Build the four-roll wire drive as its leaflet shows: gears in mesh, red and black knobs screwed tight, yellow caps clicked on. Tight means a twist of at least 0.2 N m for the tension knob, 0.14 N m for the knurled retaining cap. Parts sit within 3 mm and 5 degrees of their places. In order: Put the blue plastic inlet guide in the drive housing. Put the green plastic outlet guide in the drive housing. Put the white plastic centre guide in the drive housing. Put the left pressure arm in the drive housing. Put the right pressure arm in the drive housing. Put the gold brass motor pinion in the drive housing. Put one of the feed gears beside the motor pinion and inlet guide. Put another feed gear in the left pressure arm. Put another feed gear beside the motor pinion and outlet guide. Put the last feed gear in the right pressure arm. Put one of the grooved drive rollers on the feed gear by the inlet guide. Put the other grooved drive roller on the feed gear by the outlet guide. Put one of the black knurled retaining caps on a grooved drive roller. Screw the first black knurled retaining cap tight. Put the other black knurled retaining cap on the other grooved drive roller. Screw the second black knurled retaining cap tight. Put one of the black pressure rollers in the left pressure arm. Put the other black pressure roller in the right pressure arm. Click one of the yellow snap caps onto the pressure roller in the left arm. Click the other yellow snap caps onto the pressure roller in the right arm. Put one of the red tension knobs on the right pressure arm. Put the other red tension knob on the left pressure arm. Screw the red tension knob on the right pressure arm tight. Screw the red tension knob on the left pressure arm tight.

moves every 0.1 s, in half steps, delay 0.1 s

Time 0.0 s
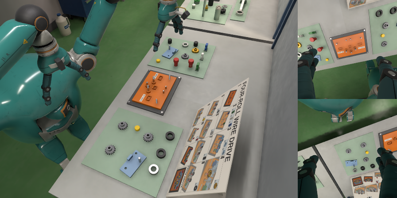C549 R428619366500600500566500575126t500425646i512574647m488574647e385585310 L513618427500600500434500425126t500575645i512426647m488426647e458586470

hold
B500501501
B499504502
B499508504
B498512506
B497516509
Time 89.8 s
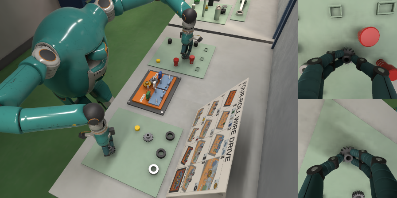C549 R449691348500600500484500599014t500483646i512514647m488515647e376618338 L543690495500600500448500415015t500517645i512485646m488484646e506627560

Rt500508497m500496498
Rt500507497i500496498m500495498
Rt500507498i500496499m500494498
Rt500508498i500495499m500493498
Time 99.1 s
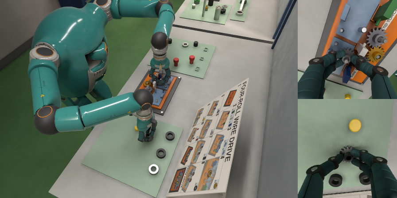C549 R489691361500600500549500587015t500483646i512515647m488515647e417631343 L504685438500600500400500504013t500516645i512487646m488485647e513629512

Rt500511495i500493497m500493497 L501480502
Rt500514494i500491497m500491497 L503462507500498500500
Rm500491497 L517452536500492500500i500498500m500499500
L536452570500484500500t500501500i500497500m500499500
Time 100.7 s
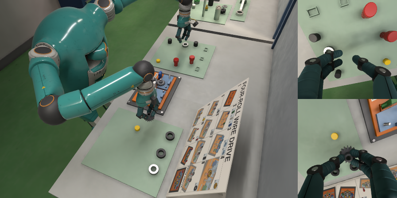C549 R492671382500600500578500562010t500487644i512513646m488514646e426622348 L542675515500600499436499423021t500520645i512482646m488482647e496618575

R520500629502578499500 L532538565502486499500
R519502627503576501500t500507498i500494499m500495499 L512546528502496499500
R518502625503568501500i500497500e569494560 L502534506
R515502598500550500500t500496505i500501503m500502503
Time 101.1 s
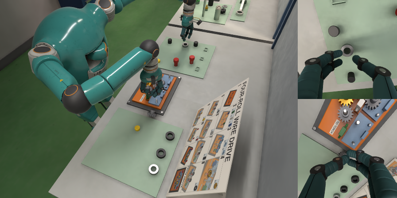C549 R496672409500600500599500512000t500496641i512506644m488506644e442622360 L546683524500600500441500419021t500520645i512482646m488482647e494620578

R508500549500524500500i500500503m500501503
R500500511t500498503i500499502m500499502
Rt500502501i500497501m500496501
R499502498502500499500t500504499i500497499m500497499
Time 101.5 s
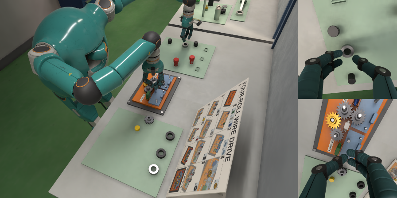C549 R497672416500600499600500501000t500493645i512506647m488506647e445621363 L546683524500600500441500419021t500520645i512482646m488482647e494620578

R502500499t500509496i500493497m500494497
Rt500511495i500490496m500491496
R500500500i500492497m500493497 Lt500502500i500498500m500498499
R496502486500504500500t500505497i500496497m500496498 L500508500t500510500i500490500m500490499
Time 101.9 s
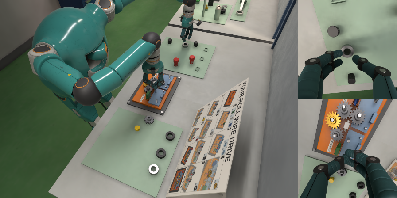C549 R497672416500600500600500501000t500497644i512503646m488504646e445621363 L546683524500600500441500419022t500520645i512481646m488481647e494620578

R492506465500510500500t500495500i500505500m500505500 L502518499m500490500
R485510435500520500500t500487501i500512500m500512501 L502522499
R479512409500532500500t500486501i500513501m500513501 L500524500
R475516394500540500500 L500524500
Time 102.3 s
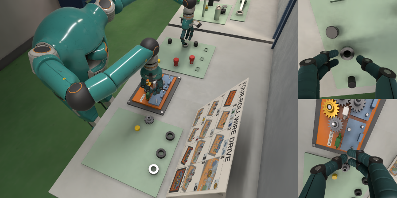C549 R494674402500600500599500486009t500486645i512512646m488513646e437622355 L547687524500600500441500419040t500529645i512472646m488472646e494621577

R475520394500538500500 L500524500
R481528419500526500500 L500524500
R491534454500512500500e471506482 L500524500
R497526482 L500516500
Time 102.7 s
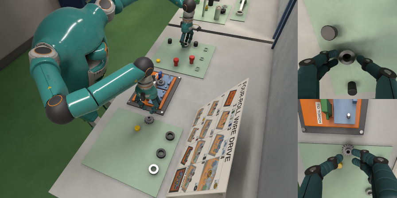C549 R490679385500600500594500467018t500482645i512517647m488518647e426624347 L546692524500600500441500419041t500529645i512472646m488472646e495623577

hold
hold
hold
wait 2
R500520500500502500500
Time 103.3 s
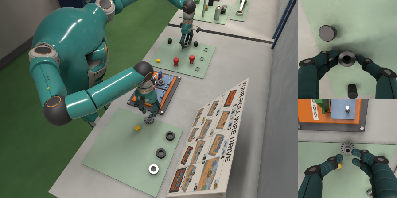C549 R490681385500600500594500467019t500482645i512517647m488518647e425625347 L547693524500600500441500419041t500529645i512472646m488472646e495623577

R499538503
R499546503
R500542500
R500526500
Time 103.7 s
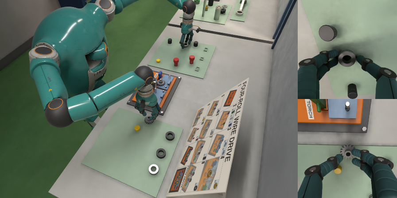C549 R490688385500600500594500466019t500482645i512517647m488518647e425629347 L547693524500600500441500419041t500529645i512472646m488472646e495623577

R500508500
hold
hold
Rt500504500i500494500m500495500
R500502500498500501500
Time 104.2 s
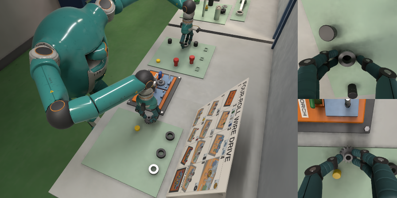C549 R490691385500600500594500466015t500484645i512515647m488516647e425629347 L547693524500600500441500419041t500529645i512472646m488472646e495623577

Rt500504500i500494500m500495500
Rt500501500i500498499m500499500
Rt500505498i500495498m500496498
Rt500510496i500492496m500493497
Rt500513495i500490496m500490496
Rt500512495i500490496m500491497
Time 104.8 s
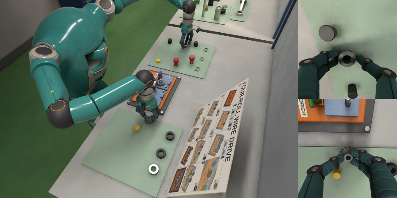C549 R490691385500600499594500466010t500486645i512513646m488513646e426629347 L547693524500600500441500419041t500529645i512472646m488472646e495623577

Ri500490496
hold
hold
R500496500
R500484500 Lm500499500
